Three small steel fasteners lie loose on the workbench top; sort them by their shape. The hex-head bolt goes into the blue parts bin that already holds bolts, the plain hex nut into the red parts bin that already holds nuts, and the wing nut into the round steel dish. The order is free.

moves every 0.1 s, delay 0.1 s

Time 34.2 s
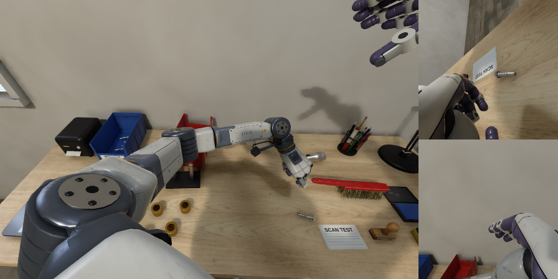C543 R551512314433564536526474593096t515488623i521606624m504606625r487607622l472604602e621538223 L581642344532594510466501594013t518473607i517433608m506456574r490460566l479461559e482593344

L517504447501524500500t500502500i500499500
L514508456501523500500t500501500
L510513467500523500500i500499499
L506513481500518499500
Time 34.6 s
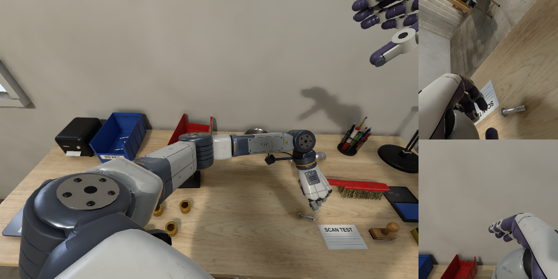C543 R551512314433564536526474593096t515488623i521606624m504606625r487607622l472604602e621538223 L587645326534594500498500600015t517474607i517432608m506456574r490460566l479461559e494595340

L502512492500513499500
L500507498
hold
hold
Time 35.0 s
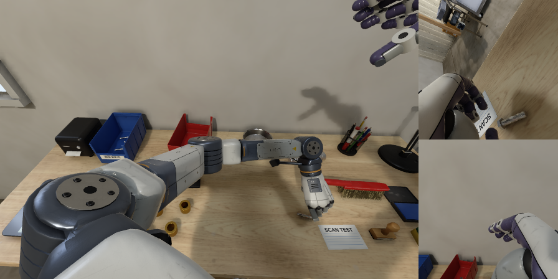C543 R551512314433564536526474593096t515488623i521606624m504606625r487607622l472604602e621538223 L587648323534594497510500599015t517474607i517432607m506456574r490460566l479461559e498595337

L500499500500500500500
hold
L503504499500501500500i500501500
L507513497500502500500
L510522495500504500500t500498500
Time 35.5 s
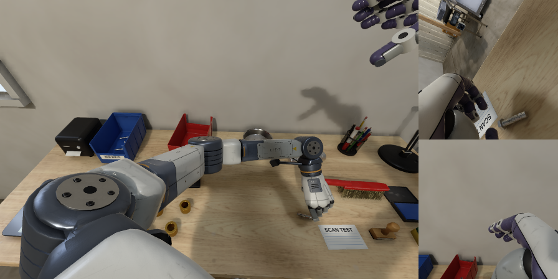C543 R551512314433564536526474593096t515488623i521606624m504606625r487607622l472604602e621538223 L588649323534594496511500599015t517474607i517432607m506456574r490460566l479461559e500595336

L510528495500506500500t500495499i500503499m500500498r500499498l500500499
L507529496501505500500t500499500i500501500m500501500r500499500l500501500
L503525498t500497499i500503499m500500499r500500499l500500499
L500516500t500501500i500500501m500500501r500500501l500500501
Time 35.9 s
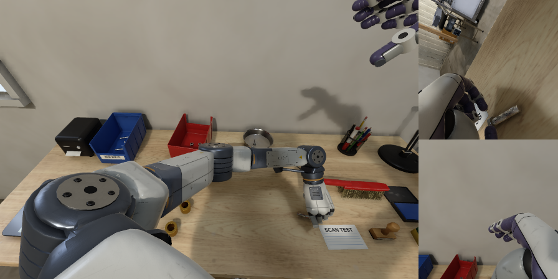C543 R551512314433564536526474593096t515488623i521606624m504606625r487607622l472604602e621538223 L591660321534594494517500598011t517472606i517434607m506457573r490459565l479461559e506597331

L500507500500500500500t500501500
hold
hold
Li500499500
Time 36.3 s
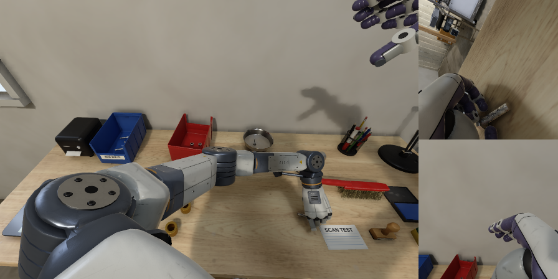C543 R551512314433564536526474593096t515488623i521606624m504606625r487607622l472604602e622538223 L592662321534594494517500598012t517472606i518434607m506457574r490459566l479461560e507598330

Lt500495500i500504500
hold
Li500504500
Li500504500
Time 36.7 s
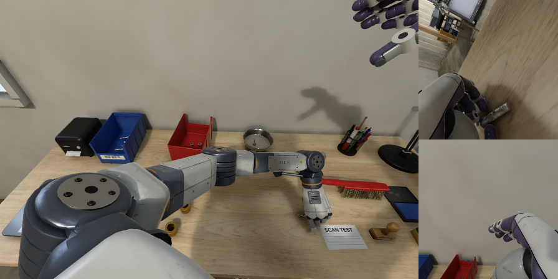C543 R551512314433564536526474593096t515488623i521606624m504606625r487607622l472604602e621538223 L591662321534594494517500598006t517468606i518438607m506457574r490459566l479461560e507598330

Lt500499500i500504500
Lt500498500i500504500
Lt500497500i500504500
Lt500497500i500504500
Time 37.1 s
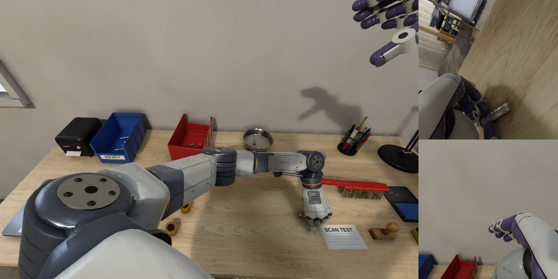C543 R551512314433564536526474593096t515488623i521606624m504606625r487607622l472604602e621539223 L591662321534594494517500598002t517466606i518442607m506457574r490459566l479461560e507598330

Lt500497500i500504501
Lt500500499i500501500
Lt501498498i501502498m500500498r500500498l500500498
Lt501496497i501504497m500500497r500500497l501500497
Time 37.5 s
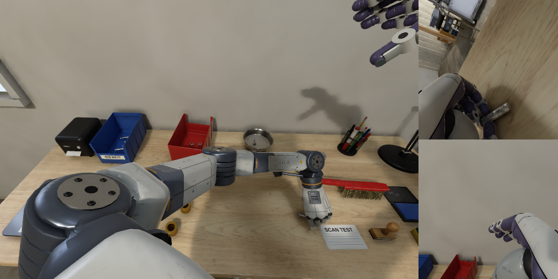C543 R551512314433564536526474593096t515488623i521606624m504606625r487607622l472604602e621539223 L591662321534594494517500598000t517465606i519443607m506457574r490459565l479461559e507598330

Lm500500497
Lt500495498i500505498m500500497r500500497l501499497
Lt500497499i500503499m500500497r500500497
Lt500499500i500501500m500500497l500500498
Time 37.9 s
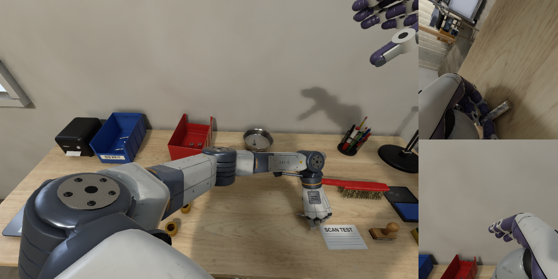C543 R551512314433564536526474593096t515488623i521606624m504606625r487607622l472604602e621538223 L591663321534594494517500598000t517465606i519444607m506457569r490459561l479460555e507598330

L500500500m500500497r499499498l500500498
hold
L500496500l500499500
L500488500
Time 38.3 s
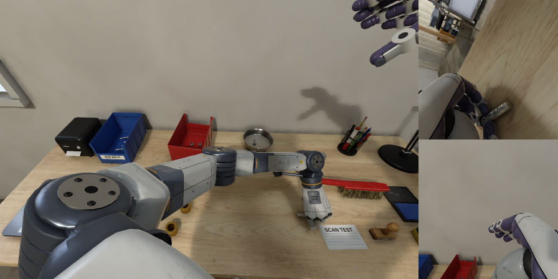C543 R551512314433564536526474593096t515488623i521606624m504606625r487607622l472604602e621538223 L591662321534594494517500598000t517465606i519444607m506456567r490459559l479460554e507598330

L494477502500497500500
L483469505501493501500t500497499i500502499m500500501r500500501
L469468509501491501500e454500525
L456471512501491500500i500503499
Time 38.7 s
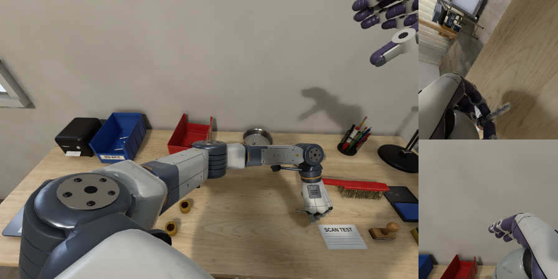C543 R551512314432564536526474593096t515488623i521606624m504606625r487607622l472604602e621538223 L585651323534594498510498599000t517465606i519444607m507457567r490459560l478459554e496596338

L448475515500492500500t501497499m500499500r500500499l500500499
L445477516500492500500t501496498i501504498m500499498r500499498
L445480517500493501500r500499497l500500498
L444481517501492501500t500495498i501505498m500500497l500499498
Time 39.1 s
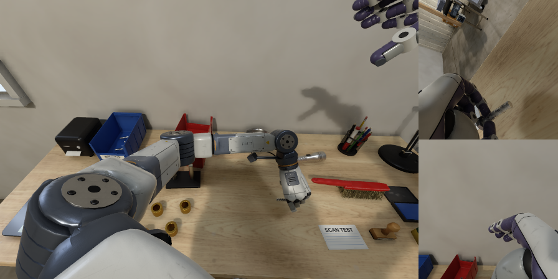C543 R551512314433564536526474593096t515488623i521606624m504606625r487607622l472604602e621538223 L564642329534594503499497600000t518465606i519444607m507456566r490458558l478459553e471594346

L445482518501492500500m500500498r500499498
L444483519501492500500t500496498m500499498
L444484520500492500500i501503498
L444486521500491500500i501504497
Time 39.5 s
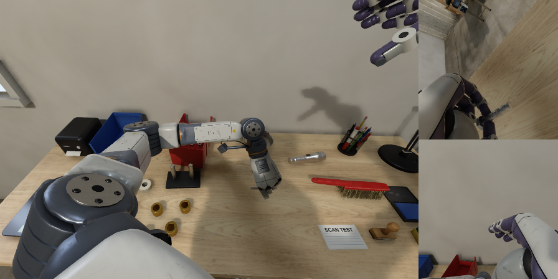C543 R551512314433564536526474593096t515488623i521606624m504606625r487607622l472604602e621538223 L542635337533594508487496599000t517465606i519444608m507455563r490457557l478458552e447588348

L445486522500488500500i501503498
L445487523499484500500t501497499i500503499
L446488523496479499500t501498499i500502499m500501502r500501501l501501501
L446489524494475499500m500501503r500501502
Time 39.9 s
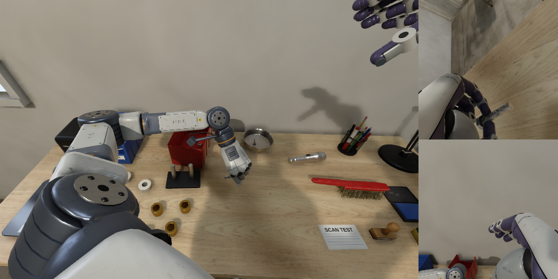C543 R551512314432564536526474593096t515488623i521606624m504606625r487607622l472604602e621538223 L520630346532594514466497594000t518465606i519444608m507455564r490457557l478458552e423575343

L446490526494472499500t500498499m500501503r500501502l501501502
L446491528494470498500r500500502
L448493528494469498500m500500501
L450494528494469497500m500500501r500500501
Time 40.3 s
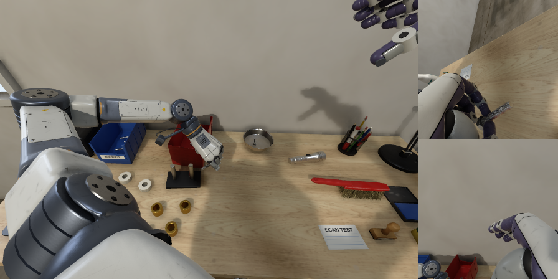C543 R551512314433564536526474593096t515488623i521606624m504606625r487607622l472604602e621538223 L499626357527595518432506573000t518465606i519444608m507456566r490458559l479459554e405553333

L450494529495470497500t500497499i500503498
L448495530496469497500t500498499r500500499
L447495529496469496500t500497499m500500499
L446495528496470496500i500502499e485481474
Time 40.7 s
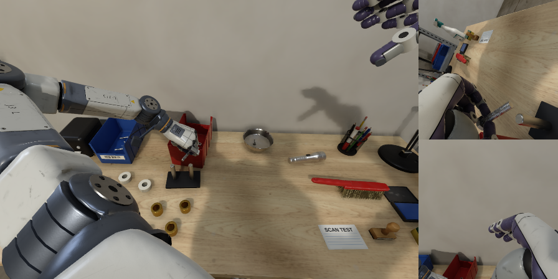C543 R551512314433564536526474593096t515488623i521606624m504606625r487607622l472604602e621538223 L478624369523595522409513538000t518465606i519444607m507456567r490458559l479459554e398536323

L446495528496471497500i500503499
L446495528495472498500t500498499i500502499
L446495528494473500500m500500501r500500501
L447495528493475501500
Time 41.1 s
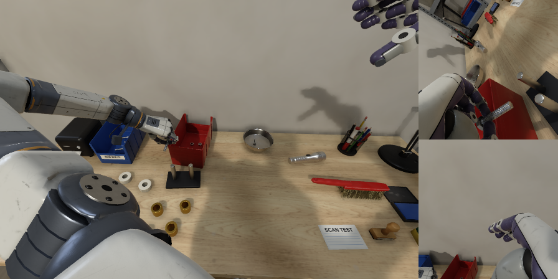C543 R551512314433564536526474593096t515488623i521606624m504606625r487607622l472604602e622539223 L456622380517596524402518499000t517465606i519444608m507456566r490458559l479460554e394531315

L448495528493476502500
L447495528494476503500
L446495526494477503500
L446495526495477503500m500500501
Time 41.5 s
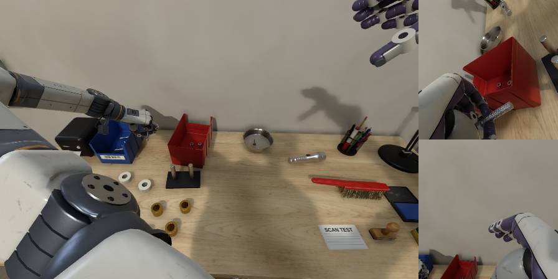C543 R551512314433564536526474593096t515488623i521606624m504606625r487607622l472604602e621538223 L435620391507598519407513466000t517465606i519444608m507456567r490458560l479459554e395527314

L445496526496478503500e502498502
L446497526497479504500e502502505
L447500526497478504500t501497499i501503498
L447504526497476505500i501504498m500500499r500500499
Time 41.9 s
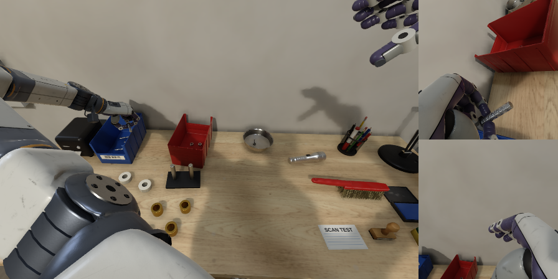C543 R551512314433564536526474593096t515488623i521606624m504606625r487607622l472604602e621538223 L413619402498599514421507439000t517465606i519444607m507456568r490458560l479459554e396527316

L453510523498475505500t501496498m500500497r500500498l500500499
L465516518499475506500t500495498r500499497l500499498
L479518511500478505500i500505498m500500497
L490516505500483504500m500499498l500499498
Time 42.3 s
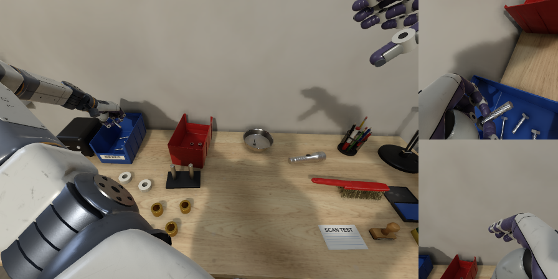C543 R551512314433564536526474593096t515488623i521606624m504606625r487607622l472604602e621538223 L397625409488599509445501416000t517465606i519444607m507456565r490457557l478459552e399529321

L497512501500489503500t501495498i501505497r499499499
L500506500m500499499
Lt500497499i500503498m500500501
Lt500498499i500502499m500501502r500501501l501501502
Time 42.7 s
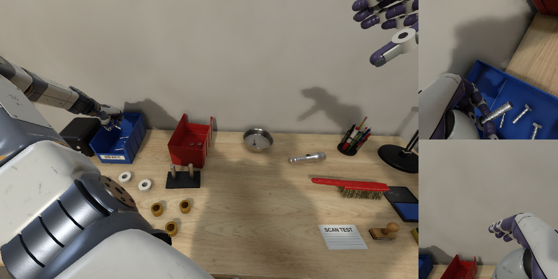C543 R551512314433564536526474593096t515488623i521606624m504606625r487607622l472604602e621538223 L396628409485599508454500411000t518465606i519445607m507455563r489457556l478458551e400529323

Lm500501503r500501502
L500501500r500501503l501501503
L500508501m500500502
L500519502
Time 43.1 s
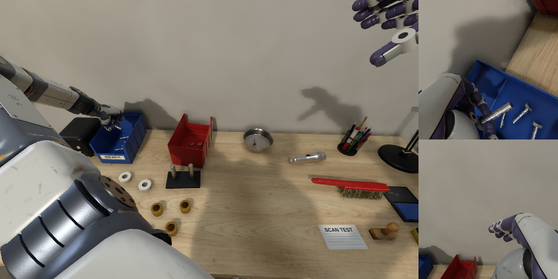C543 R551512314433564536526474593096t515488623i521606624m504606625r487607622l472604602e621538223 L396629409485598508453500412000t517465606i519444608m507456566r490458559l479459554e400530323

L500532503
L500542504
L500548503
L500547502
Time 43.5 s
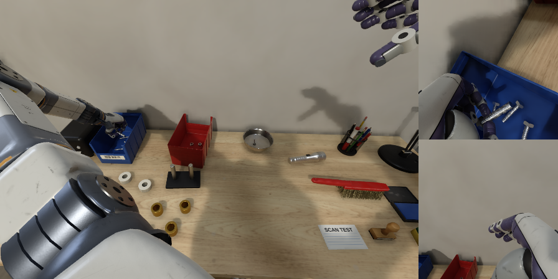C543 R551512314433564536526474593096t515488623i521606624m504606625r487607622l472604602e621538223 L396644411485599508453500412000t517465606i519444608m507456567r490458560l479460554e400542327

L500538501t500497499m500500501
L500528501
L500520500
L500515500t500498499
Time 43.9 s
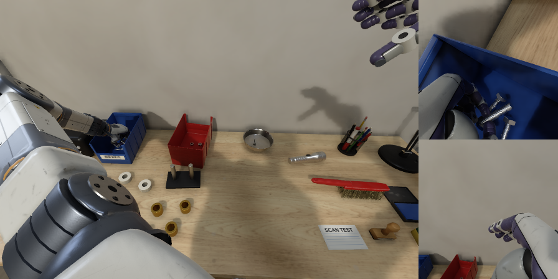C543 R551512314433564536526474593096t515488623i521606624m504606625r487607622l472604602e621538223 L396656411485599508453500412000t517465607i519444608m507456568r490458560l479460554e402552330

L500509500t500499500i500501500
Lt500501500i500499500
Lt500504501i499497500
Lt500506501i499495500
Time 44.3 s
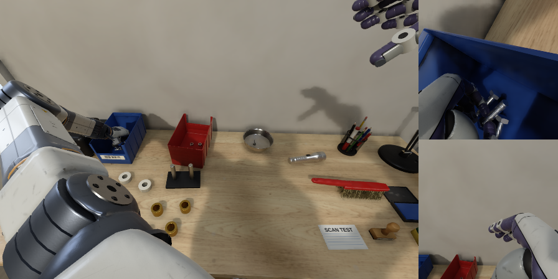C543 R551512314433564536526474593096t515488623i521606624m504606625r487607622l472604602e621538223 L396659411485598508453500412002t517467607i518443608m507456568r490458560l479460554e402554331

Lt500507500i499492500m500500502r500501503l500500502
Li499494500m500501504r500502503l500502503
Lt500503499m500500505r500501504
Lt500499500r500501503l501501503
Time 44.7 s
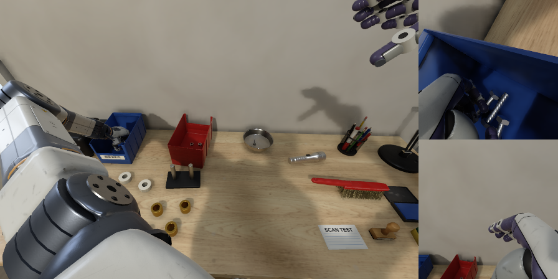C543 R551512314433564536526474593096t515488623i521606624m504606625r487607622l472604602e621538223 L396659411485598508453500412012t517473607i517435608m507457572r490460563l478461557e402554331

Lt500498500m499500502r500500502
Lr500500502
Lt500498500m500500501
Ll500500501
hold
L500495500
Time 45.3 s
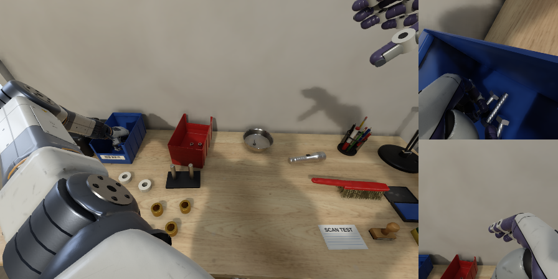C543 R551512314433564536526474593096t515488623i521606624m504606625r487607622l472604602e621538223 L396659411485598508453500412010t517471607i517435608m506457574r490460566l479461560e402554331

L500488500
L500476500
L499465500
L500455499t500502500i500499500
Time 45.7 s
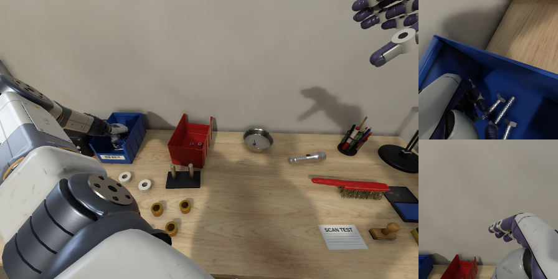C543 R551512314433564536526474593096t515488623i521606624m504606625r487607622l472604602e621538223 L396650411484598508453500411010t517470607i517435608m507456574r490460566l479461560e401547328

L501449498501500500500
L505449491503500500500t499508500i499493500
L510454480505501500500
L514462471506501500500t499509501i499492500
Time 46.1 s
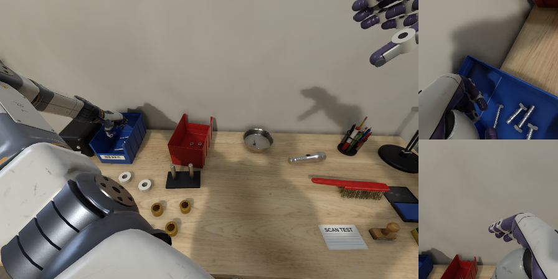C543 R551512314433564536526474593096t515488623i521606624m504606625r487607622l472604602e621538223 L398631407484598512453503412019t516477607i517429608m506456574r490460566l479461560e398531320

L515470467507501500500t500505500
L513478470506500499500t499504500i499496500
L510486478504500499500t500502499i500498499
L506492488
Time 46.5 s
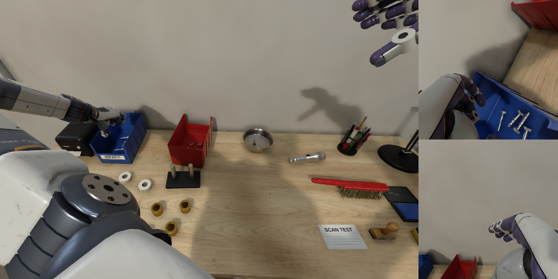C543 R551512314433564536526474593096t515488623i521606624m504606625r487607622l472604602e621539223 L403621397484597520453511412027t516483607i516424608m506456574r490460566l479461560e392522306

hold
hold
L500500500500500500500
hold
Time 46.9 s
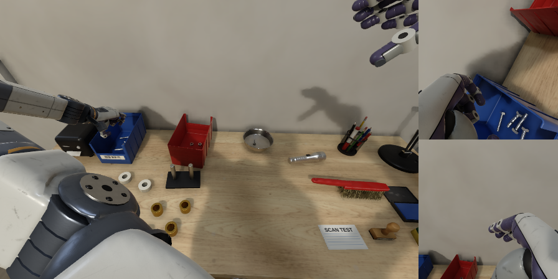C543 R551512314433564536526474593096t515488623i521606624m504606625r487607622l472604602e621538223 L404620395484597520453511413028t516483606i516423607m506456574r490460566l479461560e392521304

hold
hold
hold
hold
hold
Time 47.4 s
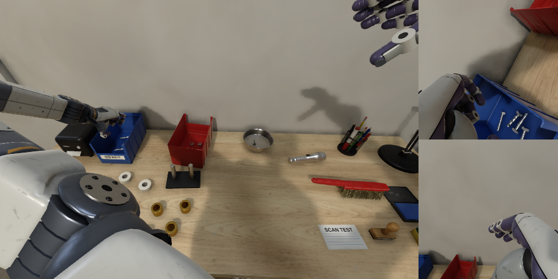C543 R551512314433564536526474593096t515488623i521606624m504606625r487607622l472604602e621538223 L404620395484597521453511413028t516483606i516423607m506456574r490460566l479461560e392521304

hold
hold
hold
hold
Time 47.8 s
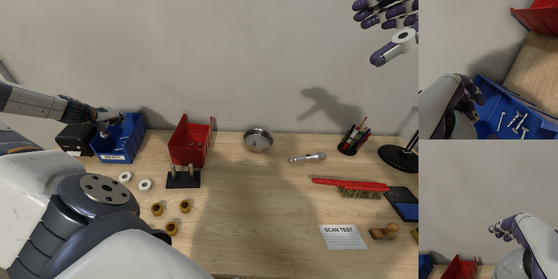C543 R551512314433564536526474593096t515488623i521606624m504606625r487607622l472604602e621538223 L404620395484597521453511413028t516483606i516423607m506456574r490460566l479461560e392521305

hold
hold
hold
hold
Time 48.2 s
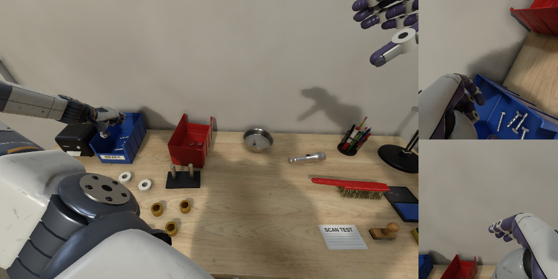C543 R551512314433564536526474593096t515488623i521606624m504606625r487607622l472604602e621538223 L404620395484597521453511413028t516483606i516423607m506456574r490460566l479461560e392521304

done
